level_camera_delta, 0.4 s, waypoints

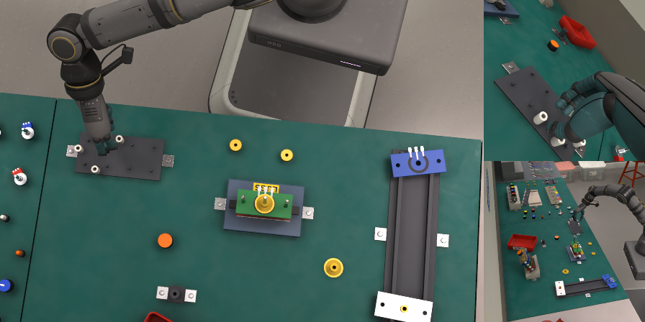R -249 1297 322, 7 100 -6, 8 -7 -99, 20, tips 13 23 104, 18 56 105, 3 55 105. Base. Camera 1344, -1 98 21, 100 1 0

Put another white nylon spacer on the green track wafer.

R510514502t500500500i500500500m500500500
